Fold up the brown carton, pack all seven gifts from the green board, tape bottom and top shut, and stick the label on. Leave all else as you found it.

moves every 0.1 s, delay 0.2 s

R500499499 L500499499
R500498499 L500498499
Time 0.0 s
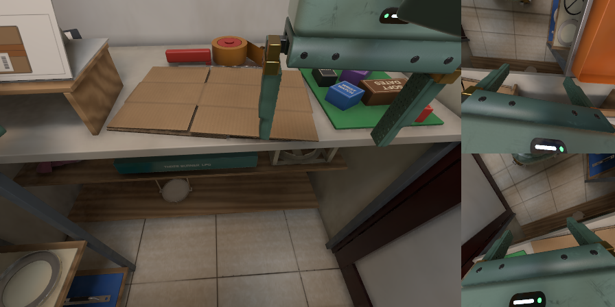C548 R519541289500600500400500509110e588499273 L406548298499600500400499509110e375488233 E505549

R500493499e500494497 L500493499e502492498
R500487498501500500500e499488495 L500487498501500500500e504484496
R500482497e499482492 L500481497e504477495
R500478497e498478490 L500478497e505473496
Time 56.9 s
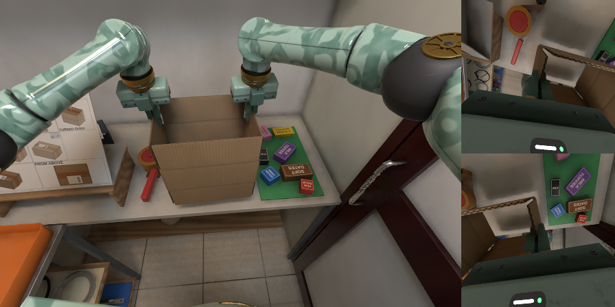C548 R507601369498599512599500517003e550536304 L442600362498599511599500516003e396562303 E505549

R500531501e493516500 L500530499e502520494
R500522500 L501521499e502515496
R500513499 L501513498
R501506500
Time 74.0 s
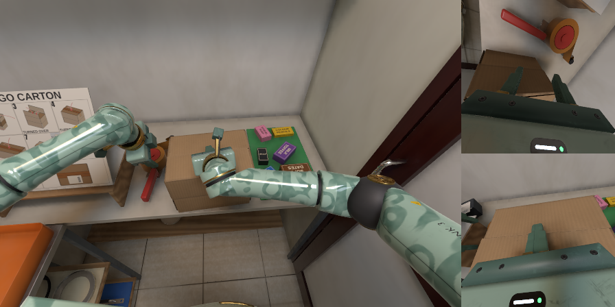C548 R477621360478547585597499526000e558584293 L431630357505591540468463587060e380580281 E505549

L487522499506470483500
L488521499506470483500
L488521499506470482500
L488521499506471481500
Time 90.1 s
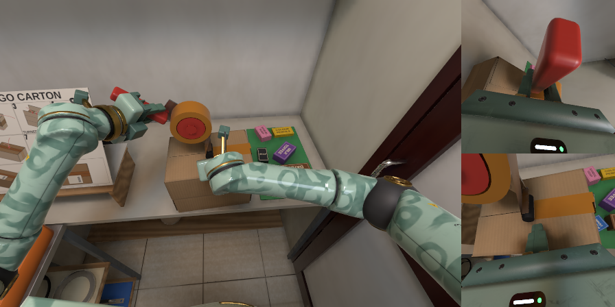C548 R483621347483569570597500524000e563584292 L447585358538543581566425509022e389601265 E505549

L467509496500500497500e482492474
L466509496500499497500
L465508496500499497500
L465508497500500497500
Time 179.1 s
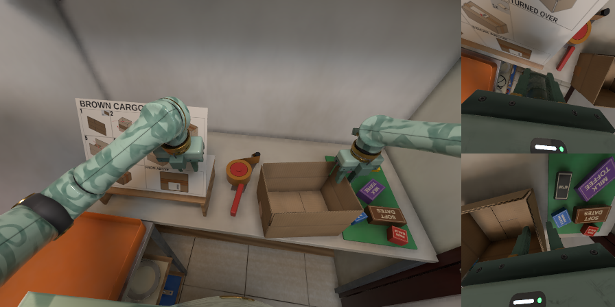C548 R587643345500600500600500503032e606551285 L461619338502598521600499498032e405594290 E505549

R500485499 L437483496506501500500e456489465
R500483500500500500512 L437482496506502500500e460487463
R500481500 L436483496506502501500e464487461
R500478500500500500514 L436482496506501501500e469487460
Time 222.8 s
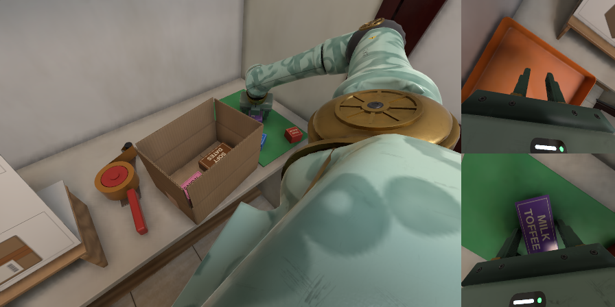C550 R518636408505594534599500486073e564546351 L363598179465591523555500584032e428567114 E443550

R500500500500500500494
hold
R500499500500500500494
hold
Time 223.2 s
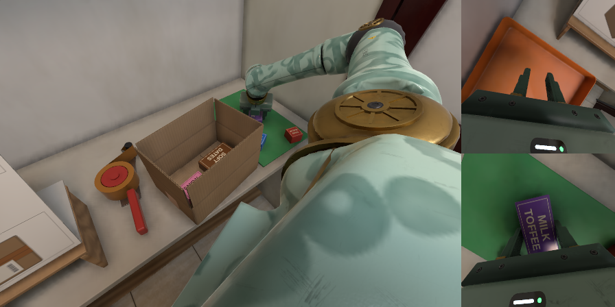C550 R518636408505594534599500485061e564546351 L363598179465591523555500584032e428567114 E443550

R500499500500500500494
hold
R501500500500500500494
hold
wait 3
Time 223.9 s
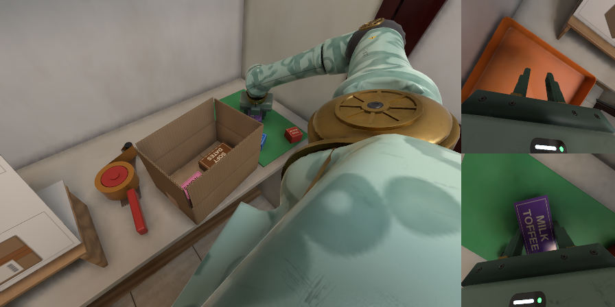C550 R518636408505594534599500485055e564546351 L363598179465591523555500584032e428567114 E443550

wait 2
R500481499
R499461497500501500500
R496445492500504501500
R493440485501507502500
R493435481502510503500e520495488
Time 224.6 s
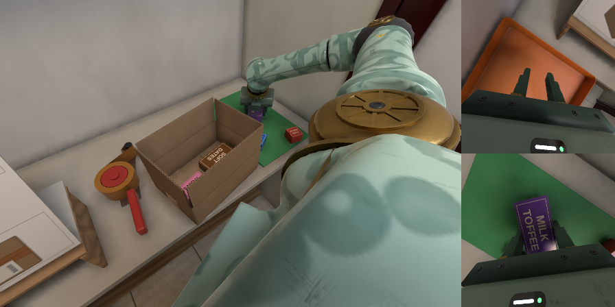C550 R518626407505594534599500484055e569543348 L363598179465591523555500584032e428567114 E443550

R495436479503511503500e518499489
R495439477503512504500
R492444474503513504500
R486454469503513503500
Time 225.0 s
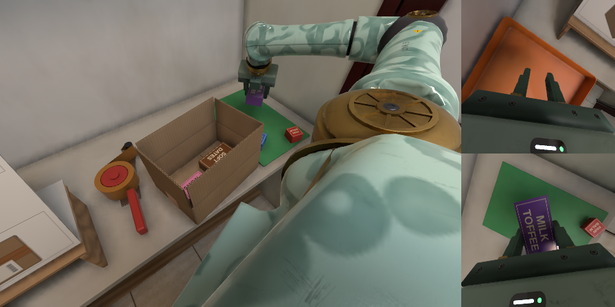C550 R516600399506593537596505471055e576541343 L363598179465591523555500584032e428567114 E443550

R478464465504512503500
R470477460504512504500
R464486455503513505500
R459494451503513505500
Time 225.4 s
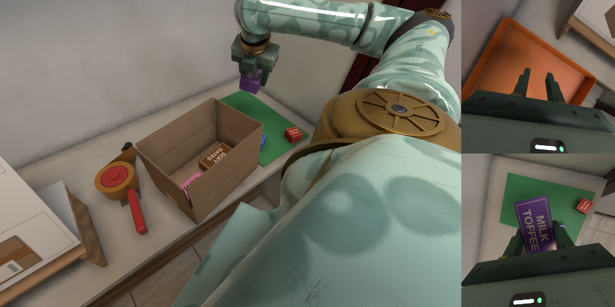C550 R509582385508591540588512455055e573540345 L363598179465591523555500584032e428567114 E443550

R456497449504512504500
R454499448504512504500e440500526
R457499451503511505500e438493520
R473498469502507503500e458491511
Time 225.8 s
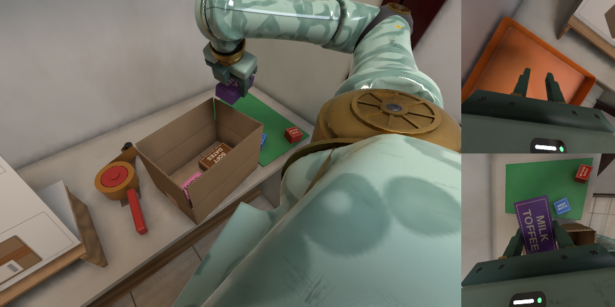C550 R492580365510590543578520441055e554541355 L363598179465591523555500584032e428567114 E443550

R490499487e483497504
R500499498500501501500
hold
hold
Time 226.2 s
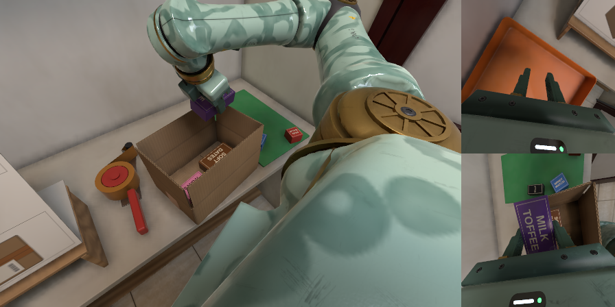C550 R483580355511589544572523435055e543540358 L363598180465591523555500584032e428567114 E443550

hold
hold
R500499500
R499499499
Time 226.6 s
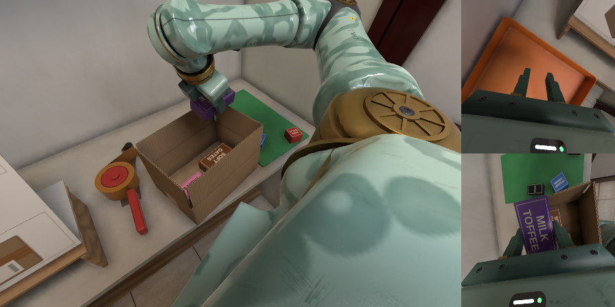C550 R483580355511589544572524434055e544540358 L363598180465591523555500584032e428567114 E443550

hold
hold
hold
R501513499497500498500
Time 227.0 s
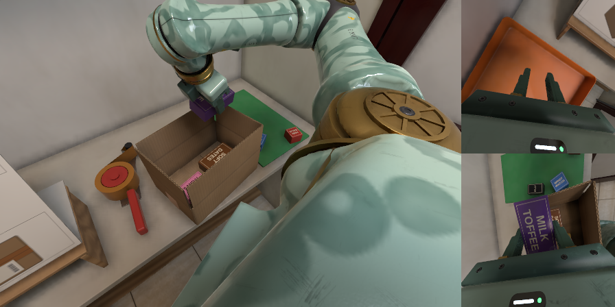C550 R483580355511589544572524434055e543539358 L363598180465591523555500584032e428567114 E443550

R502528498494500495500
R502535498492500494500
R502533497492500495500
R502532497492500496500
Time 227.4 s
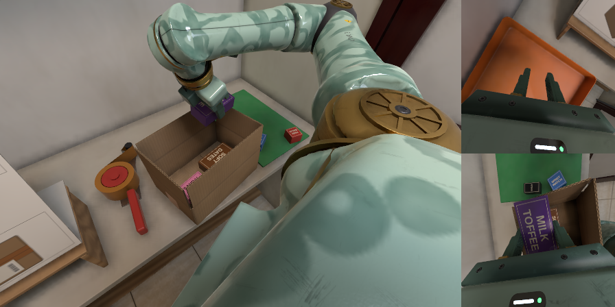C550 R483586354514591540572518433055e542542358 L363598180465591523555500584032e428567114 E443550

R502533497493499496500
R502534498494499496500
R501534498495500497500
R501534499497500498500
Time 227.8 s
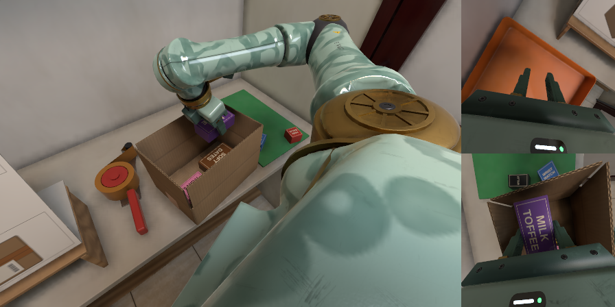C550 R483602353521593529574504432055e541549358 L363598180465591523555500584032e428567114 E443550

R501534499
R501532499
R501529499
R501524499
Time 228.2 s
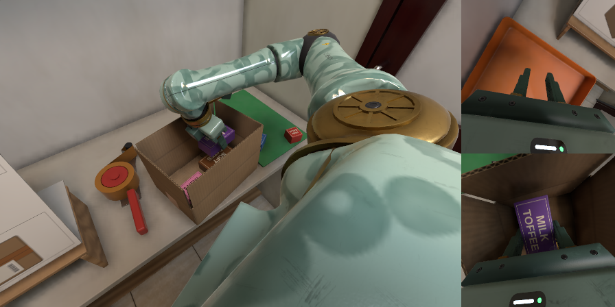C550 R484617353524594525574500432055e540555358 L363598180465591523555500584032e428567114 E443550

R500518500500500500511
R500510500
hold
hold
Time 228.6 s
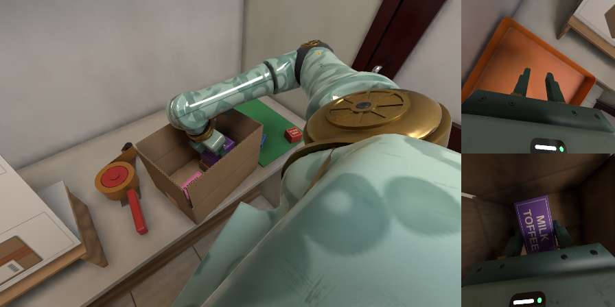C550 R484627353524594525574500432066e539559357 L363598180465591523555500584032e428567114 E443550

hold
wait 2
R500476500
R500451500
R500439500500500501500
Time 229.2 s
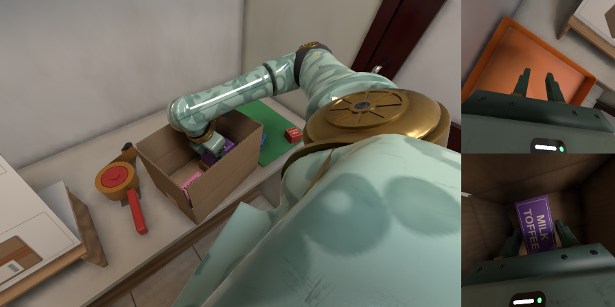C550 R484626353524594525574499432066e539557357 L363598180465591523555500584032e428567114 E443550

R500440500
R502440503499500500500
R505444507498499500505
R515459517495497502500
